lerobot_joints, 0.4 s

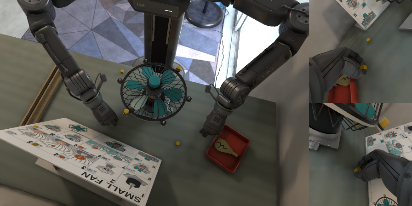R joints 90 32 -107 84 99 -36 -11, 581 -54 32, 0 0 -100, 51 86 0, 7, tips 13 28 104, 20 49 106, 5 47 105, -8 34 49, -18 33 44. L joints 101 69 -122 108 63 -36 39, 526 306 29, 0 0 -100, -96 26 0, 8, tips 13 -27 104, 20 -49 105, 5 -46 106, -8 -34 49, -18 -34 44. Torso joints 645. Base. Camera 793 144 732, -42 -7 -90, -25 97 4
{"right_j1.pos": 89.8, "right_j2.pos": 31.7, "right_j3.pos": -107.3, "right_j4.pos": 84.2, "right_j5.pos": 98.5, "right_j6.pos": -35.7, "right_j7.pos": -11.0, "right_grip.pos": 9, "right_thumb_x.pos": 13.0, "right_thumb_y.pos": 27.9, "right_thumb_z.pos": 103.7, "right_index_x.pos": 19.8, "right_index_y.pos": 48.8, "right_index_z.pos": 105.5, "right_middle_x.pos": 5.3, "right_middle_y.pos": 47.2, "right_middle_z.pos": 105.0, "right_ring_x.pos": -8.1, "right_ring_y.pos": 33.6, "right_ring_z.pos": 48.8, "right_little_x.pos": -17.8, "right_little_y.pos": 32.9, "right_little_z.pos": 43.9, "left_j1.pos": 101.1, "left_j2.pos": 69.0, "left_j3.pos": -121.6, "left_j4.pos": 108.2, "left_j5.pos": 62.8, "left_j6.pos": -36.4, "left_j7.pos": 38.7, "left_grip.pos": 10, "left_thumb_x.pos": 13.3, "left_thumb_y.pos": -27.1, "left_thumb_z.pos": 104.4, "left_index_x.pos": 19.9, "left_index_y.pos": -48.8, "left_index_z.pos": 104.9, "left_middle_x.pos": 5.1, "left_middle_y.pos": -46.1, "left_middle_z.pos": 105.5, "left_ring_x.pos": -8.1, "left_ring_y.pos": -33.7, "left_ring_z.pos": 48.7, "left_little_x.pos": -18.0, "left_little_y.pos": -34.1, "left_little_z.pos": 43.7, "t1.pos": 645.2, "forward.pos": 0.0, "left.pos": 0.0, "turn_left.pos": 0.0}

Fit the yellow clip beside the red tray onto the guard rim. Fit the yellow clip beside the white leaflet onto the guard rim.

{"right_j1.pos": 101.3, "right_j2.pos": 34.4, "right_j3.pos": -105.5, "right_j4.pos": 90.7, "right_j5.pos": 100.6, "right_j6.pos": -43.7, "right_j7.pos": -2.3, "right_grip.pos": 0, "right_thumb_x.pos": 13.7, "right_thumb_y.pos": 41.3, "right_thumb_z.pos": 99.0, "right_index_x.pos": 18.1, "right_index_y.pos": 40.0, "right_index_z.pos": 102.4, "right_middle_x.pos": 4.9, "right_middle_y.pos": 40.3, "right_middle_z.pos": 101.9, "right_ring_x.pos": -8.2, "right_ring_y.pos": 34.6, "right_ring_z.pos": 48.1, "right_little_x.pos": -17.8, "right_little_y.pos": 33.9, "right_little_z.pos": 43.2, "left_j1.pos": 110.1, "left_j2.pos": 71.4, "left_j3.pos": -115.9, "left_j4.pos": 118.6, "left_j5.pos": 67.9, "left_j6.pos": -51.0, "left_j7.pos": 42.0, "left_grip.pos": 0, "left_thumb_x.pos": 13.1, "left_thumb_y.pos": -39.6, "left_thumb_z.pos": 100.0, "left_index_x.pos": 19.0, "left_index_y.pos": -44.1, "left_index_z.pos": 103.2, "left_middle_x.pos": 5.1, "left_middle_y.pos": -39.1, "left_middle_z.pos": 101.5, "left_ring_x.pos": -8.1, "left_ring_y.pos": -34.6, "left_ring_z.pos": 47.9, "left_little_x.pos": -18.1, "left_little_y.pos": -35.4, "left_little_z.pos": 42.5, "t1.pos": 645.7, "forward.pos": -0.1, "left.pos": -0.1, "turn_left.pos": 0.0}
